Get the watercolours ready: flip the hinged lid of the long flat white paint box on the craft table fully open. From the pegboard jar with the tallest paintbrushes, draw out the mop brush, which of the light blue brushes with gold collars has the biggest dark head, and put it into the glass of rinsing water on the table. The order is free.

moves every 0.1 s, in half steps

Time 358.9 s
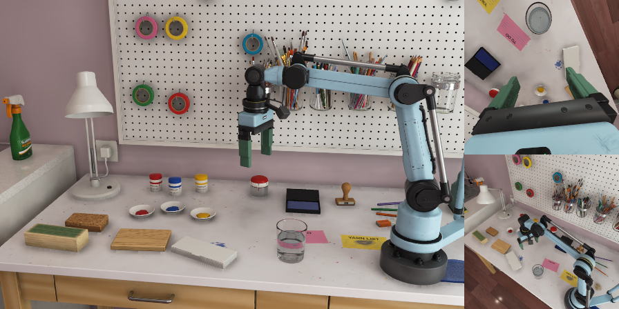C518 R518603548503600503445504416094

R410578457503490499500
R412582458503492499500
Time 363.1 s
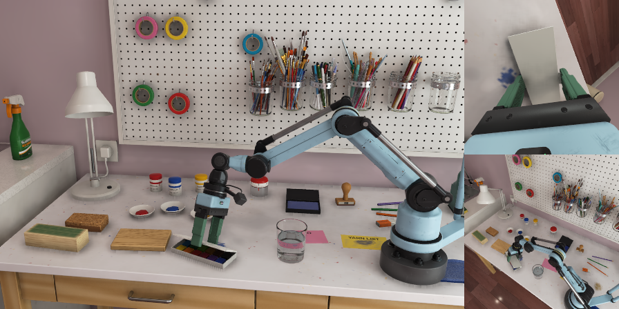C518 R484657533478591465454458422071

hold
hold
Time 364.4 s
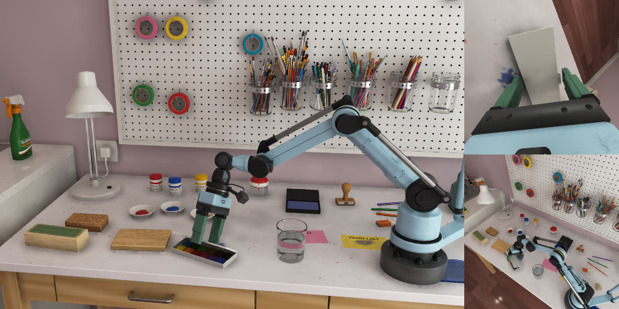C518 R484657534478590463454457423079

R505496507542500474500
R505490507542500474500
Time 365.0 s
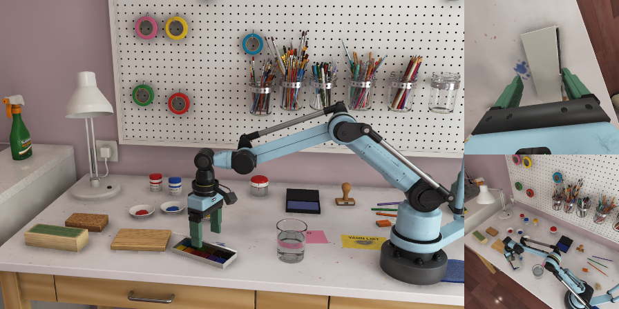C518 R486654536503600504449505414079

R504484506542500474500
R506478510539500477500
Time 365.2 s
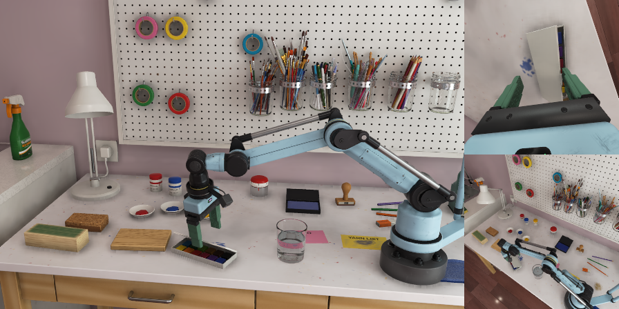C518 R486653537509598515450518415079

R512468522525500486500
R520460532
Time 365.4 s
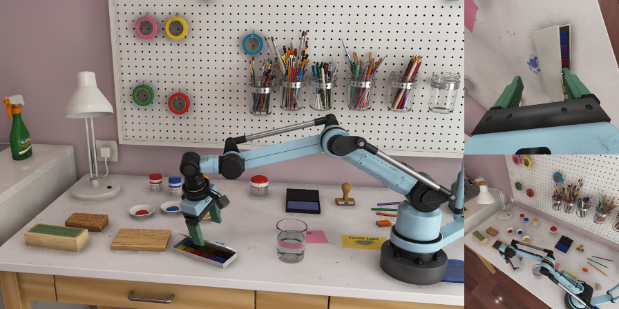C518 R487650538516595527451532419079

R525460539
R526464542
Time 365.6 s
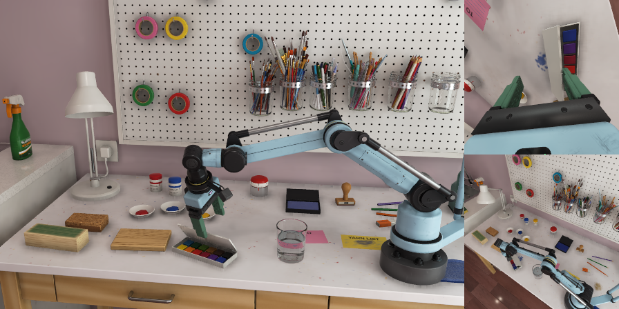C518 R489645542517594529452534419079

R525474544
R525484544
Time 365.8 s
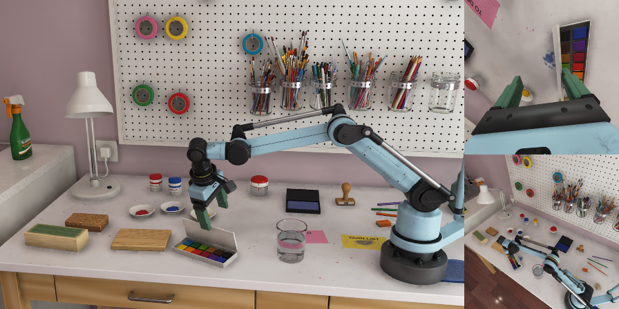C518 R492642546517594529452534419079

R527498545
R528510543
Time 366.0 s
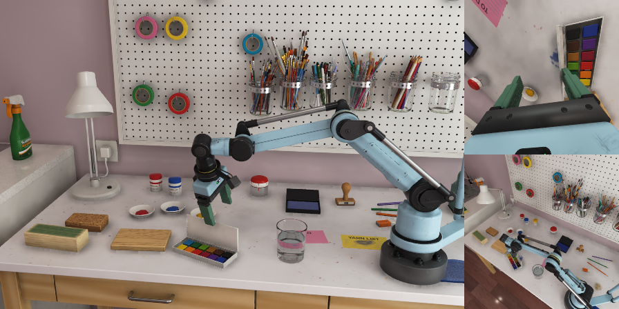C518 R494642550517594529452534419079

R526520542
R521528538
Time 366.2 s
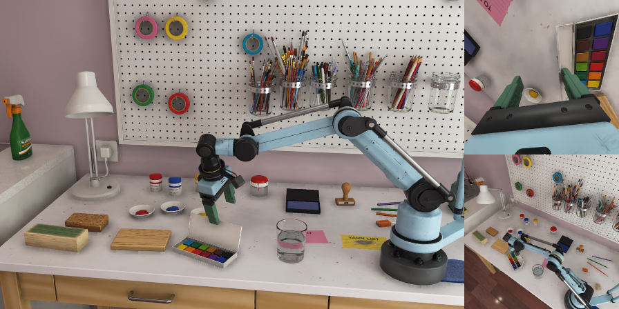C518 R497644555517594529452534419079

R520536532
R516540526
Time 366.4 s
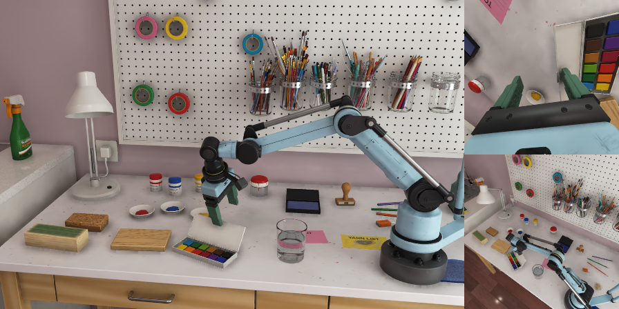C518 R498646557517594529452534419079

R512544520
R507542513
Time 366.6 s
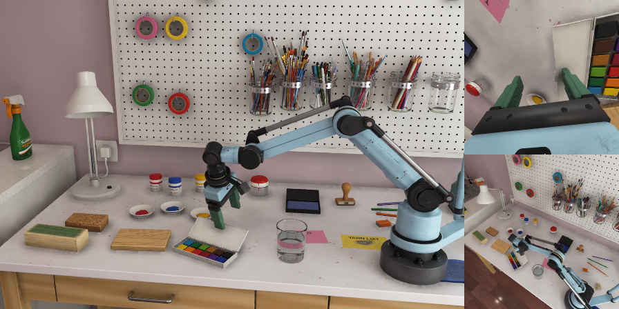C518 R500651560517594529452534419079

R505536507
R503526504
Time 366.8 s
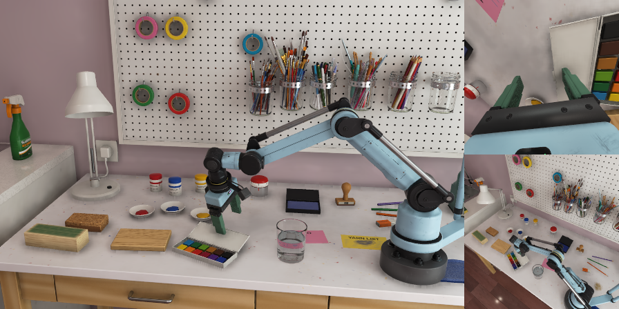C518 R501655561517594529452534419079

hold
R500506500
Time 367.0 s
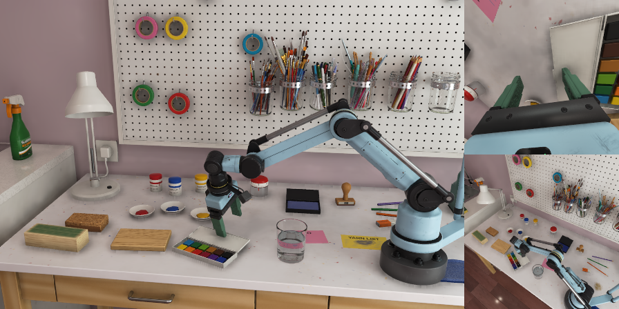C518 R501657561517594529452534419079

hold
hold
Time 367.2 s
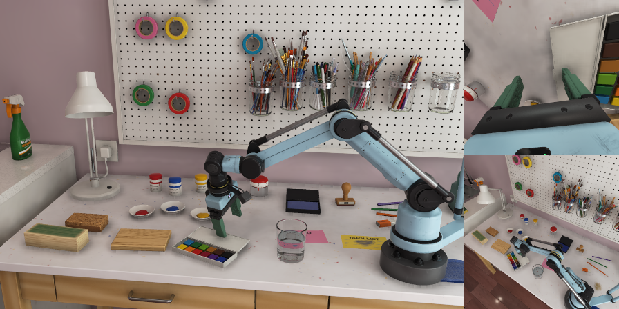C518 R501657561517594529452534419079

R500496500500500500460
R504468502500500500460
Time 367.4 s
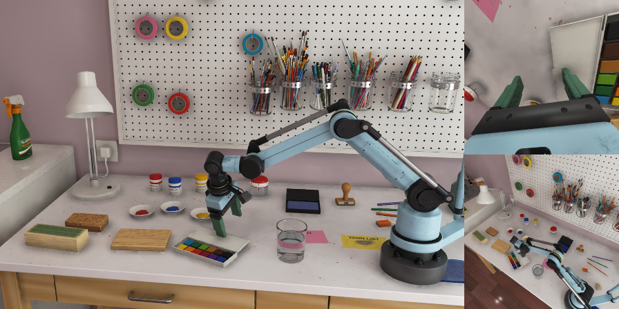C518 R501657561517594529452534419079

R508434506504502500460
R519404516517508506500
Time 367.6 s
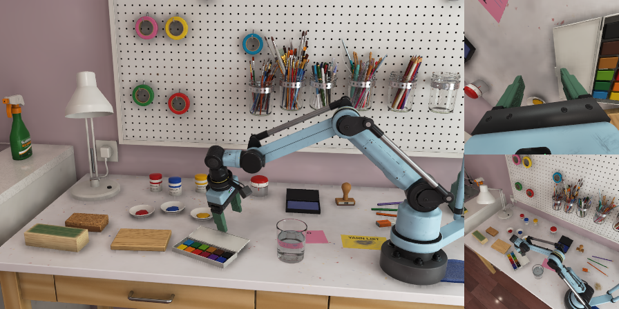C518 R501651562517594530451534420067

R530390524534516513471
R538398531546520519500
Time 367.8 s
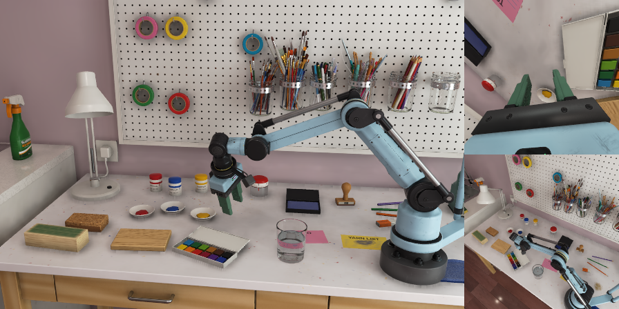C518 R503643563516592535448538423045

R537414532551520523500
R535428533553518529500
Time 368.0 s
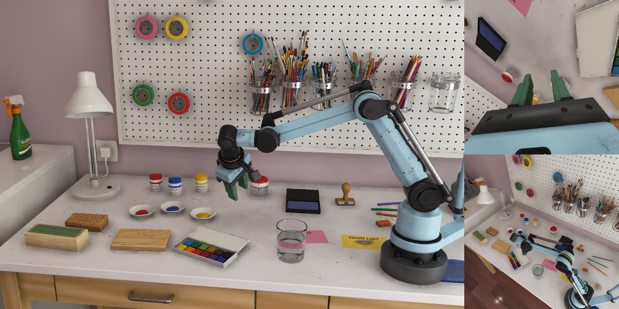C518 R508631567512585552438547437038

R535434533553518533500
R537436534554516536500
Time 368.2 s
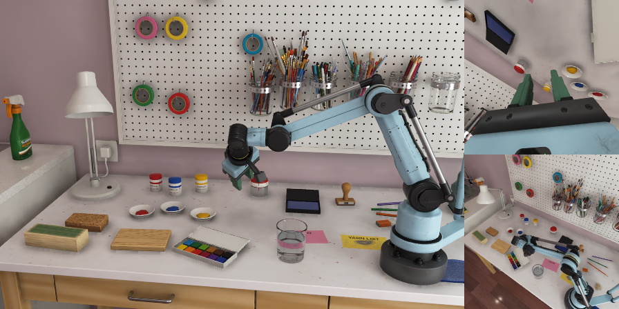C518 R511625570506575566429550450038

R538436535553514538500
R541436534549510540500
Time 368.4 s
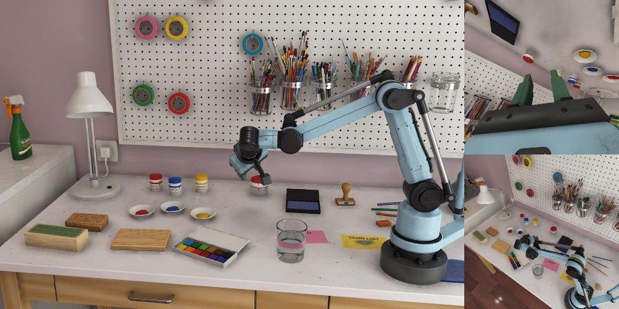C518 R515619574501563578421548462038

R545436536548508542500
R546438537546508541500
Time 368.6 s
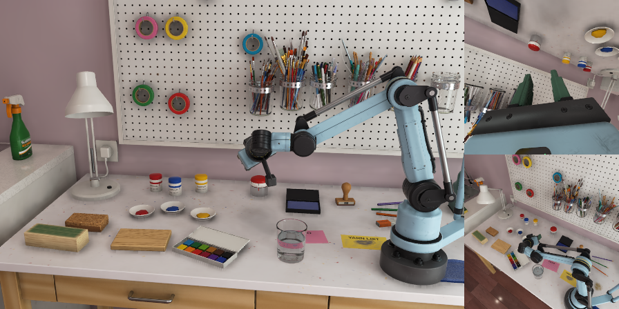C518 R519612577495549587413541471038

R547438540547508544500
R549436540547506544500
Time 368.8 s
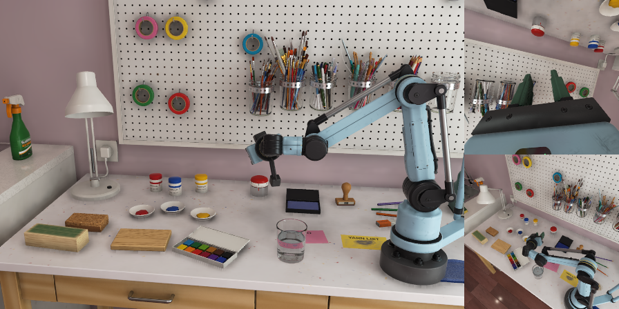C518 R524606581491534594407531480038

R551436541547504544500
R554436543548504542500
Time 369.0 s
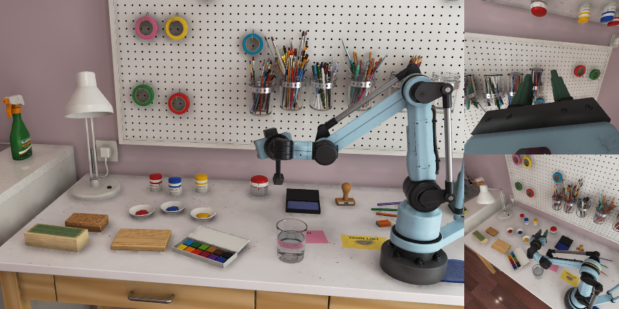C518 R528600585488518598403520485038

R556434544548502542500
R556434544549500540500
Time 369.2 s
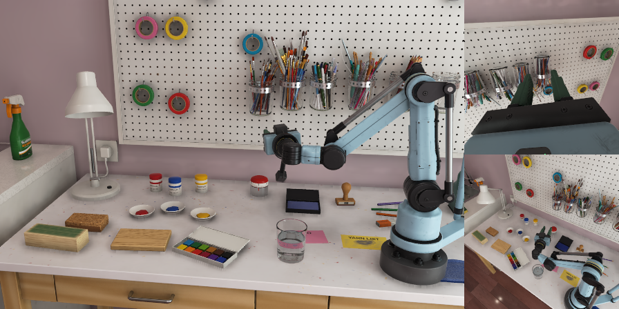C518 R533595588488504599401511488038

R559432548553500538500
R559430552556500535500
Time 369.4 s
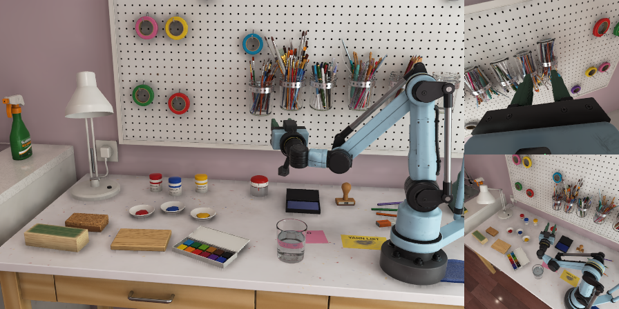C518 R539587594489482598401497488038

R561428557556498531500
R561424569554498521500
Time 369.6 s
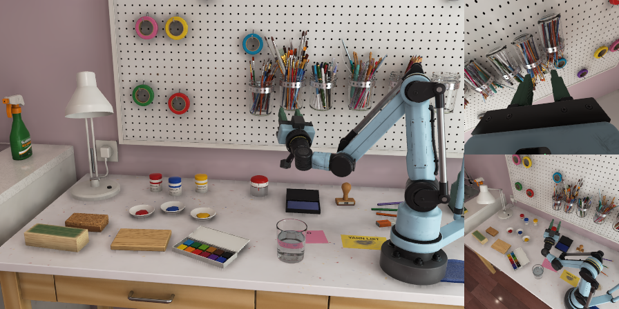C518 R545580600492463592402488486038

R561422578549502514500
R547432575533506505500
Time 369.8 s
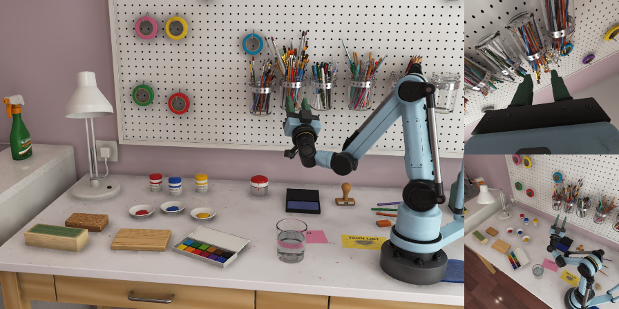C518 R550575605493451587402486484038

R527450561517508502500
R512472538506508501500
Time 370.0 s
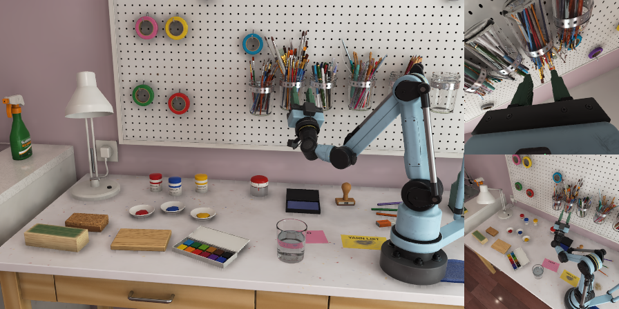C518 R554567614496442581402486486038

R504490515502504501500
hold
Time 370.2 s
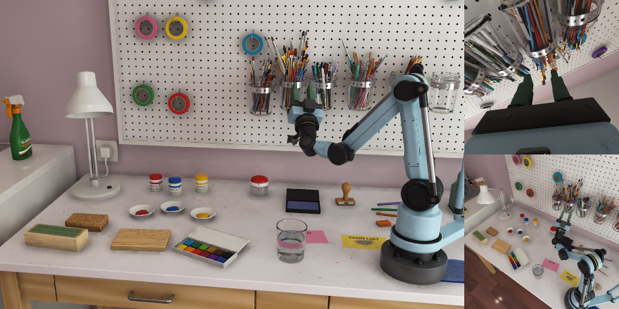C518 R555566616498441580402486487038

R500500500
hold
R502494505500500500476
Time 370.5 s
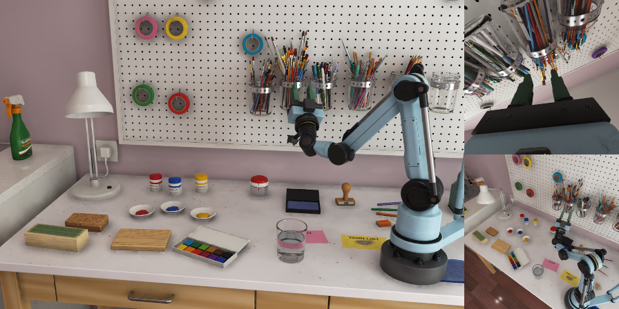C518 R555566616498441581402486487038

R502488514
R504478527
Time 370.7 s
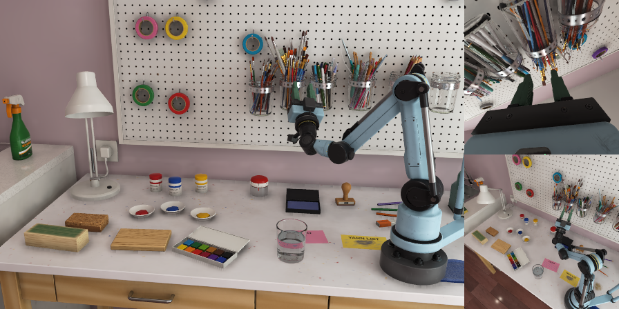C518 R555565616498441581402486487038

R507468535498498499500
R509462540
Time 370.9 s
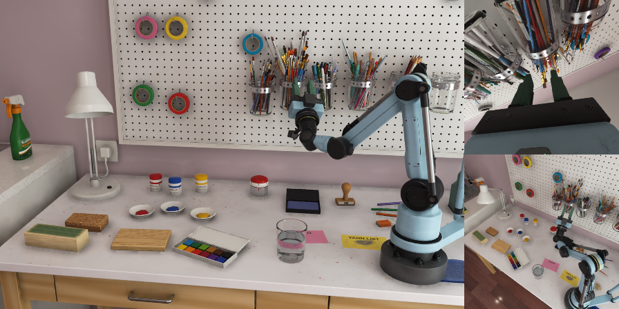C518 R556562620498441581402486487029

R508462542
R505468538500498500500
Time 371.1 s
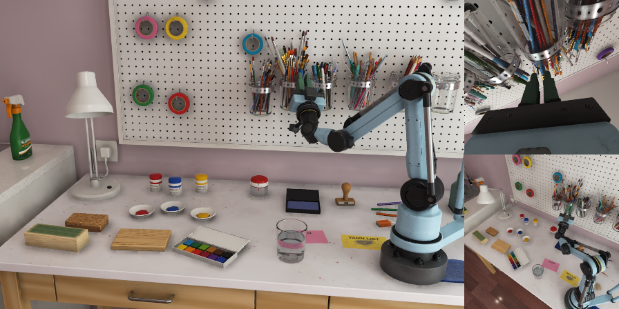C518 R557558624497441581402486487014

R501476530
R499484520
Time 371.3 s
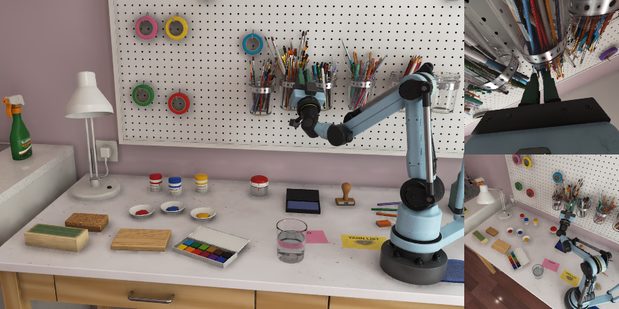C518 R557556628496442581402486486014

R499490515
R499494511
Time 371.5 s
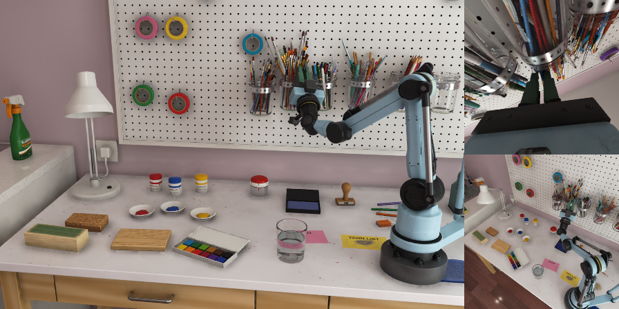C518 R557555629496441581402486486014

hold
hold
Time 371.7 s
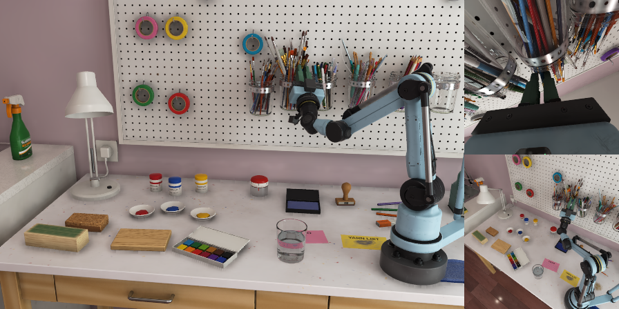C518 R557554630496441581402486486014

hold
hold
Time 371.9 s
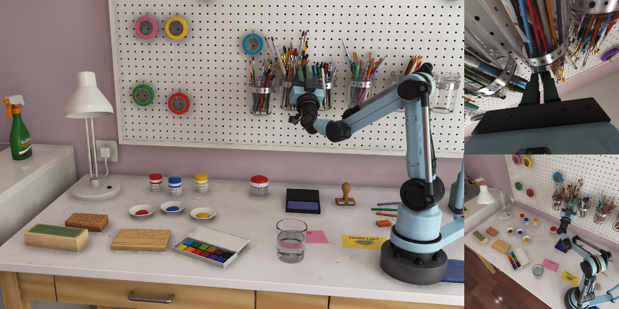C518 R557554630496441581402486486014

R500500500500500500497
hold
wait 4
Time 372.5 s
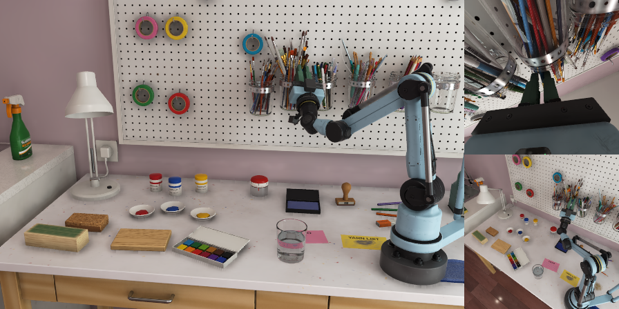C518 R557554630496441581402486486014

hold
hold
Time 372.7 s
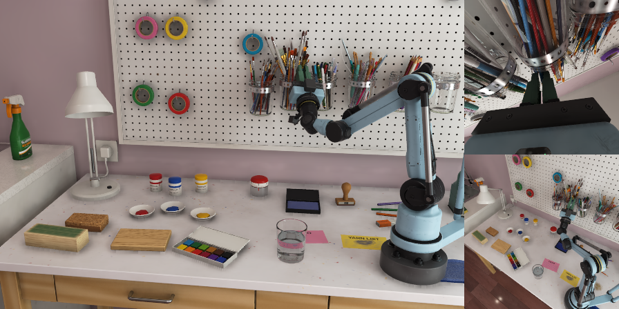C518 R557554630496441581402486486011

R500500500500500500497
hold
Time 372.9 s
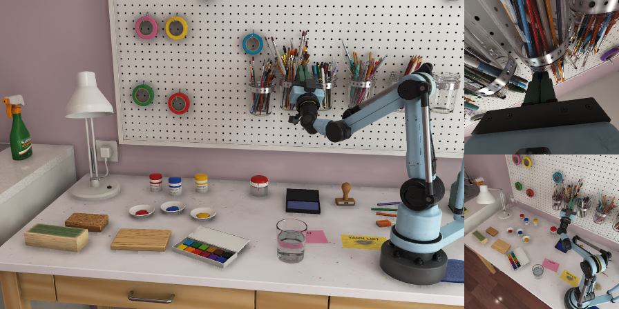C518 R556554630496441581402486486007

R500500500500500500497
hold
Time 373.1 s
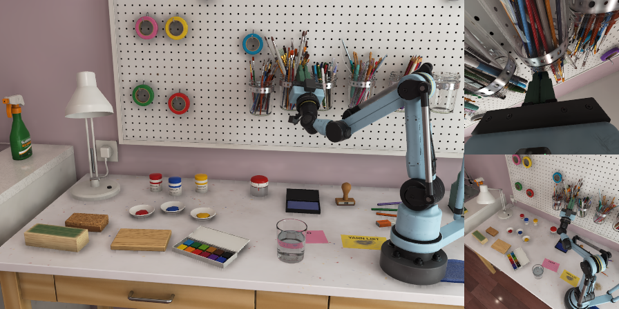C518 R556554630496441581402486486006

R502496496
R505486491500500500507
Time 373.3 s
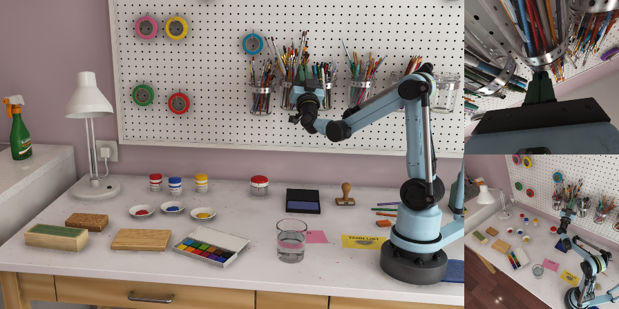C518 R557554630496441581402486486006

R509470482
R512454472
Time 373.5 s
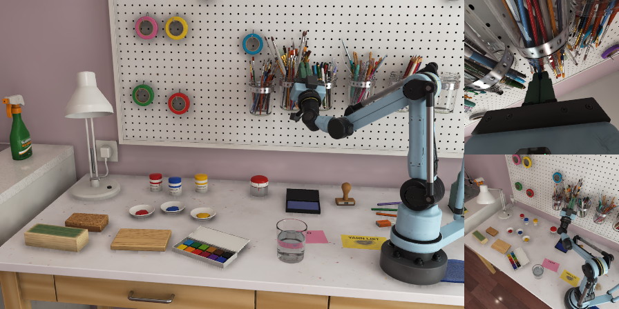C518 R558550628496442581402486486006

R511456474
R505474485
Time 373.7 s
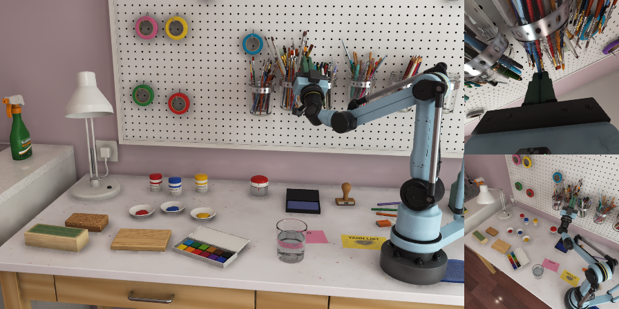C518 R558547626496442581402486486006

hold
hold
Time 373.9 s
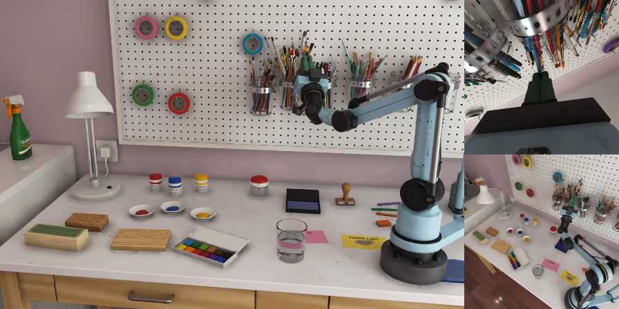C518 R559546625496441581402486486006

hold
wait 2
R506472483
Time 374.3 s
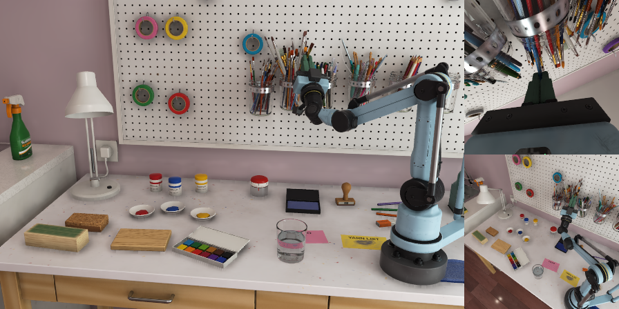C518 R559546625496441581402486486006

R516438463
R524404443
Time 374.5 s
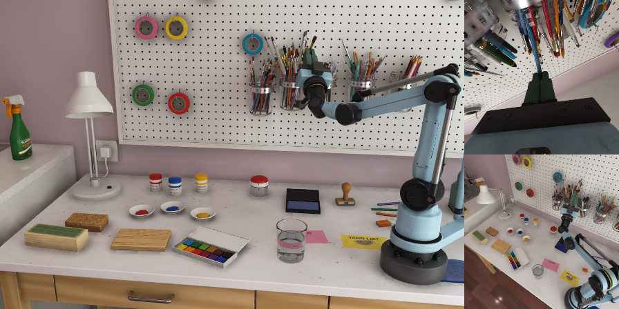C518 R561538621496442581402486486006

R525392428500498500500
R512416401496486504500
